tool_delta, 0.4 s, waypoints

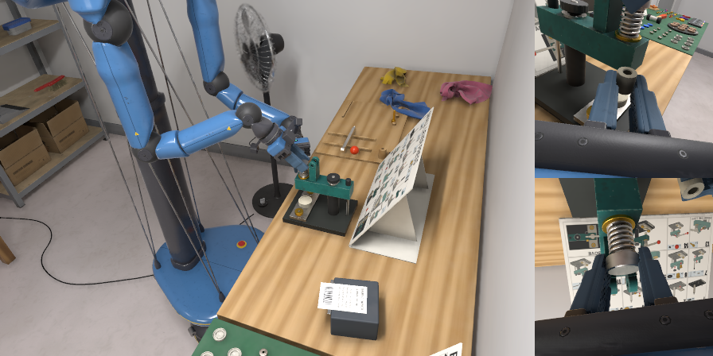R 37 745 1013, 66 75 -10, 16 -1 99, 33. L 29 819 1094, 9 12 -99, -100 -1 -9, 18. Base. Camera 1717, -6 61 79, 100 10 0

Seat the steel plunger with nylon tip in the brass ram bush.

R503500503500501500467 L456498548500499500482 B500500500
